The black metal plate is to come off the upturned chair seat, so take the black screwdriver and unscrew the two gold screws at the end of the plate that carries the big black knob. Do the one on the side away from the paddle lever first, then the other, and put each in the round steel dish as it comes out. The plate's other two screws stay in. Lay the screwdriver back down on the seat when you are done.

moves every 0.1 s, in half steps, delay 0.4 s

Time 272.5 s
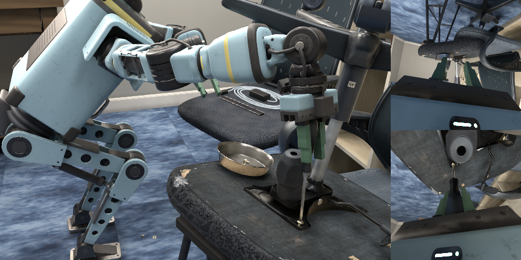C526 R559608434511594469584507553025e489578487 L516634581529551419594500534040e487618702

R503514511497396517500
R501514513496398518500
R501516516493398521500
R501514516493406521500
R501506507496446513500
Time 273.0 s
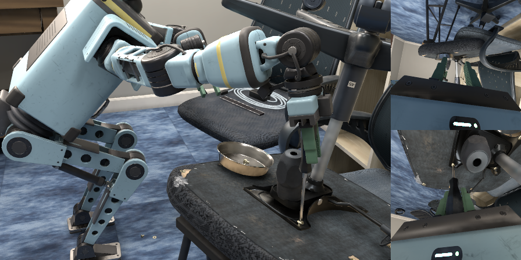C526 R561608436522596481524513596025e487579485 L516634581529550419594500534040e487618702

R501498499500494503500
R500494489501542493500
R499492482503576486500
R496492479504594482500
R497496480504598484500
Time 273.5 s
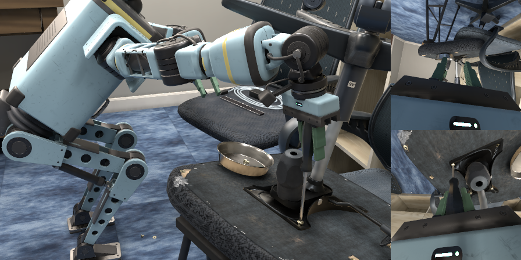C526 R561609440518598492455515588025e493576490 L516634581529551419594500534040e487618702

R496498484503598486500
R494498489502596487500
R493498490502596487500
R492500491500590489500
R494508494499556493500
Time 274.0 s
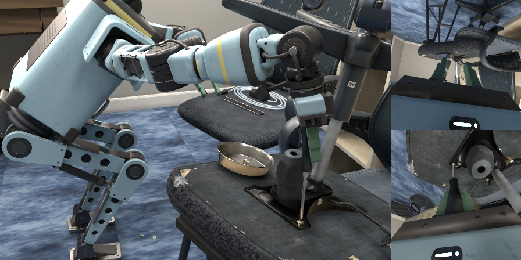C526 R561607435520596480530513595025e488578486 L516634581529551419594500534040e487618702

R497514497500512500500
R500514500500462506500
R504514504500422511500
R503514506500404514500
R503514509498398516500
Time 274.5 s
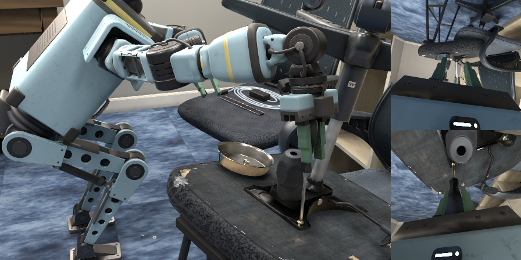C526 R559608433511594469584507553025e489577487 L516634581529551419594500534040e487618702

R501514510498398516500
R501514513496398518500
R501516516493398521500
R501514516493406521500
R501506507496446513500
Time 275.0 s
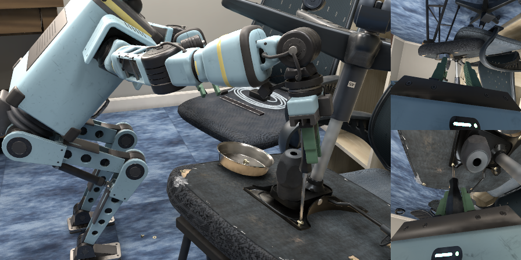C526 R561608436522596481524513596025e487578486 L516634581529550419594500534040e487618702

R501498499500494503500
R500494489501542493500
R499492482503578486500
R497494480504594482500e472520474
R497496480504596484500
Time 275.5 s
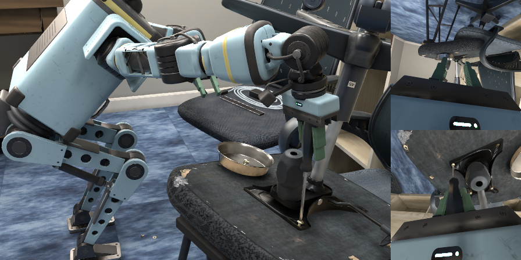C526 R561608440518598492455515588025e494575491 L516634581529551419594500534040e487618702

R496496484503596486500
R494496489500598486500
R493498490500596489500
R493500490500588489500
R494508494499556493500
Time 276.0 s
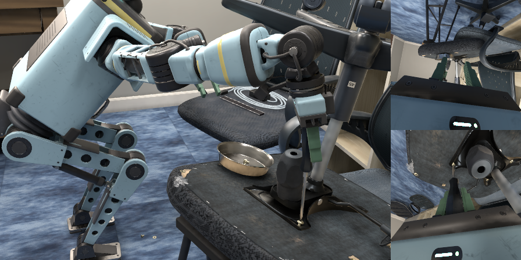C526 R561607435520596481529513595025e488578486 L516634581529551419594500534040e487618702

R494516497501512499500
R500516500500462506500
R504514504500422511500
R504514507500404514500
R503514509500400514500
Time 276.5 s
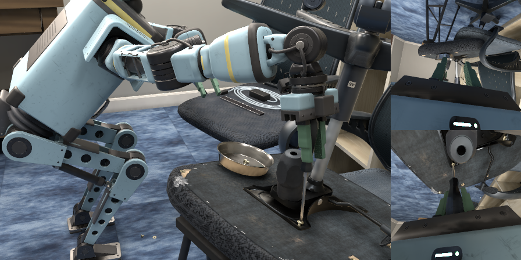C526 R559607433511594469584507554025e489578487 L516634581529551419594500534040e487618702

R501514510498398516500
R501514513496396518500
R501516516493398521500
R501516516493406521500
R500516508496440516500
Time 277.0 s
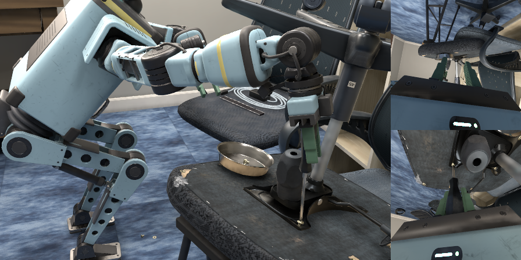C526 R561608436522596481524513596025e487578486 L516634581529550419594500534040e487618702

hold
hold
R497512494
R499510496
R500504494500504500500
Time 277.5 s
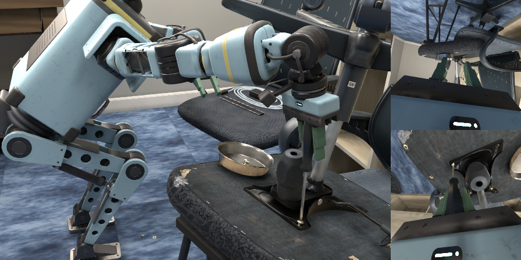C526 R561609440517598492452515586025e494575491 L516634581529550419594500534040e487618702

R500496494500516497500
R500492489502546490500
R499492482504578484500
R497494480506594483500
R497496483504596484500
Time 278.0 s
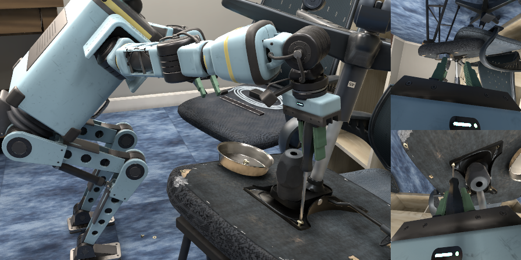C526 R561608440518598492457515589025e493575490 L516634581529551419594500534040e487619702

R497496486503596486500
R494498486502596487500
R494498489502594487500
R492500491500588489500e513502504
R493508496499556493500
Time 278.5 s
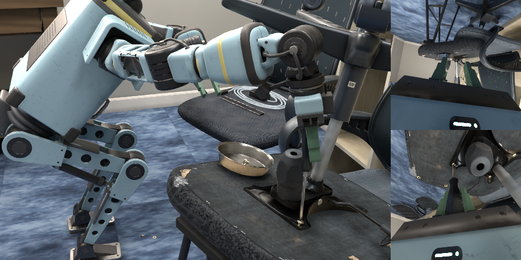C526 R561607435520596479538513592025e488577486 L516634581529551419594500534040e487618702

R496518499500514500500
R500514500500462506500
R504514504500422511500
R503514506500404514500
R503514509500400514500
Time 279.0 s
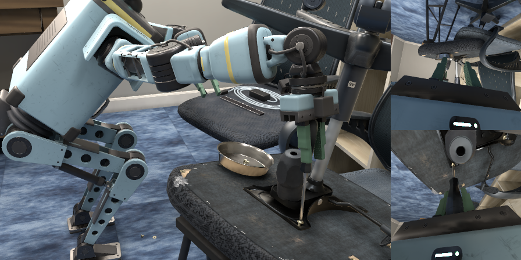C526 R559607434512594469583507555025e489578487 L516634581529551419594500534040e487618702

R501514510498398516500
R501514513496398518500
R501516516493400521500
R501514516493408521500
R501506507496446513500
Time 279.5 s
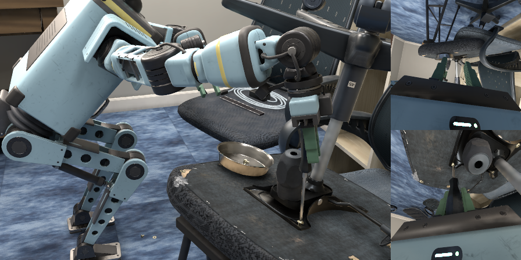C526 R561608436522596483514514598025e487579485 L516634581529550419594500534040e487618702

R501498499500494503500
R500492489501542493500
R499492482503576486500
R497494480504592482500
R497496483504594484500
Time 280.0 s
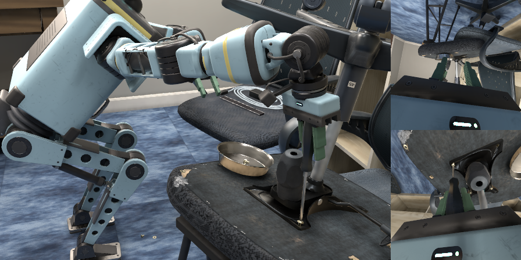C526 R561608440518598492458515589025e493575490 L516634581529551419594500534040e487618702

R496496484503596486500
R496498487502596487500
R493498490502596487500
R492500491500588489500
R494508494500554494500
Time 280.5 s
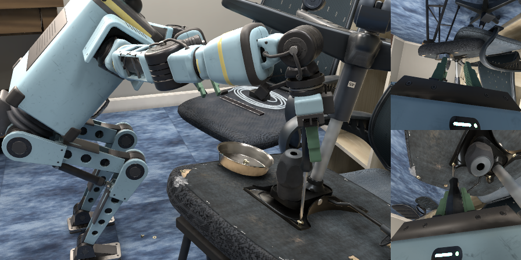C526 R561607435520596479538513592025e488577486 L516634581529551419594500534040e487618702

R497516497500512500500
R500514500499464504500
R501512504500424508500
R504514507500404514500
R504514510498400516500
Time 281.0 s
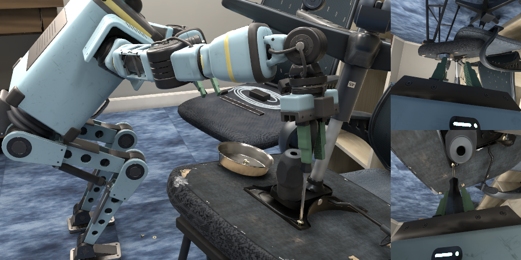C526 R559607434512595470583508556025e489577487 L516634581529550419594500534040e487618702

R503514511497400517500
R501514513497398517500
R501516516494398520500
R501514516493408521500
R501506507496448513500
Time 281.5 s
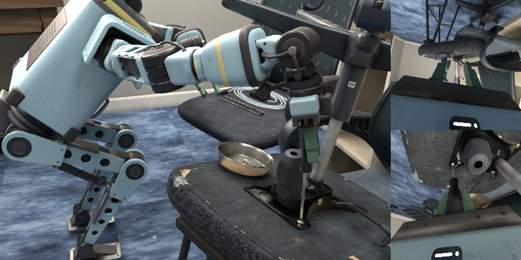C526 R561608437522596483515514598025e487578486 L516634581529550419594500534040e487618702

R501498499500494503500
R500492489501540493500
R500492483503576486500
R497494480506592483500e472520480
R496496482504596484500
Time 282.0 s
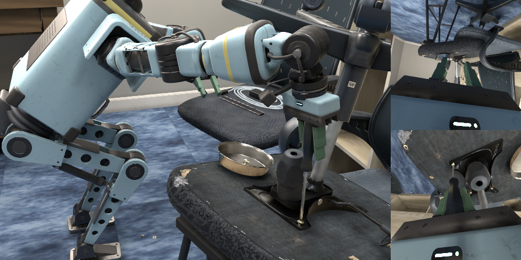C526 R561608440518598492458515589025e493574491 L516634581529551419594500534040e487618702

R496498484503596486500
R494496489502596487500
R493498490502594487500
R493500493500586489500
R494508494500554494500
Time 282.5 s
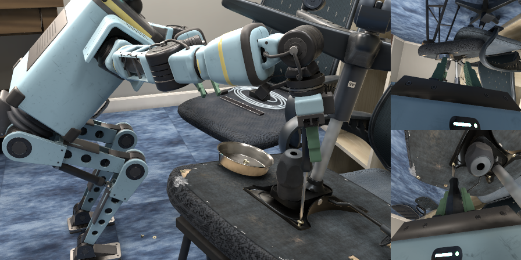C526 R561607435520596479538513592025e488578486 L516634581529551419594500534040e487619702

R497514497500512500500
R499514501500462506500
R501512504498424510500
R504514507500406514500
R503514509498400516500
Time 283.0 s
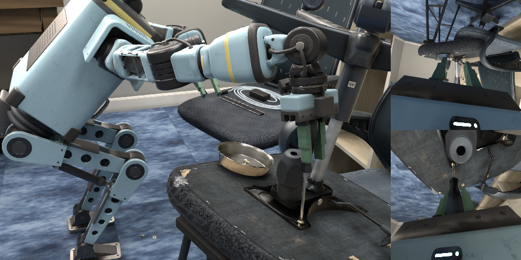C526 R559607434512595470582508556025e489577487 L516634581529550419594500534040e487618702

R503514511498400516500
R500514511497400517500
R501516516494400520500
R501514516493408521500
R503506509494448514500
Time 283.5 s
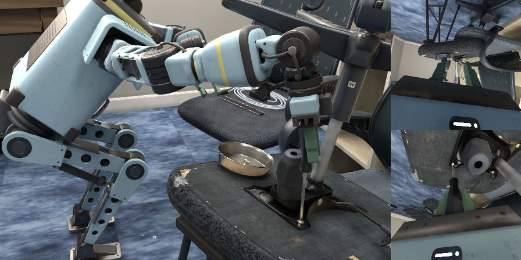C526 R561608437522596483514514598025e487578486 L516634581529550419594500534040e487619702

R501498499500494503500
R499492487503542492500
R499490482503576486500
R499494482504592484500
R497498483504594484500
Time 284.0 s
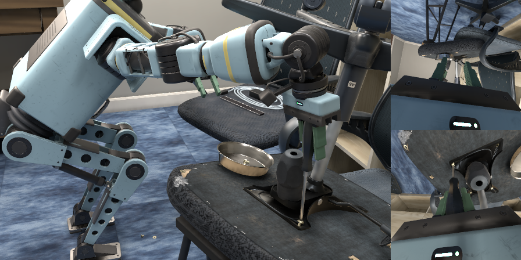C526 R561608440518598492458515589025e493575491 L516634581529551419594500534040e487619702

R496498484503594486500
R496496487502594487500
R493498490500594489500
R492500491500586489500
R494508494500554492500
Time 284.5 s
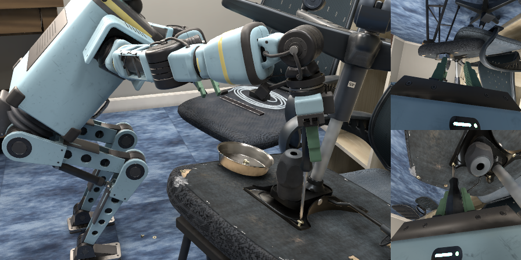C526 R561607435520596479538512592025e488577486 L516634581529551419594500534040e487619702

R497514497499514499500
R501514501500464506500
R504514504500424511500
R504514507500404514500
R503514509500400514500
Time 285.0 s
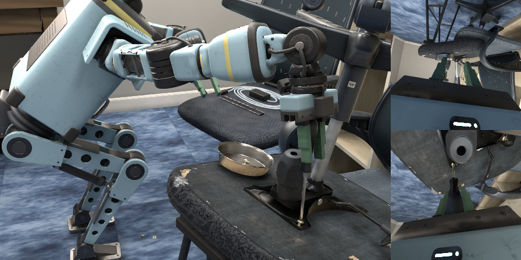C526 R559607434512594469582507556025e488577487 L516634581529550419594500534040e487619702

R501514510498400516500
R500514514496400518500
R501516516494400520500
R501516516493408521500
R500514508494442514500
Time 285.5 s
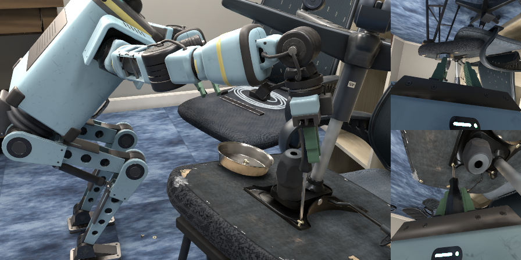C526 R561608436522596482523513596025e487578485 L516634581529550419594500534040e487619702

hold
hold
hold
R500502494500504500500
R501492493501516499500
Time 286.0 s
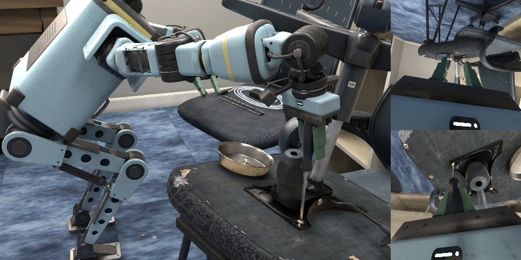C526 R561608440518598492453516587025e493575490 L516634581529550419594500534040e487619702

R500488489503546492500
R500488486503576486500
R499494482506590483500
R497496483504594484500e482516484
R496496484503594486500
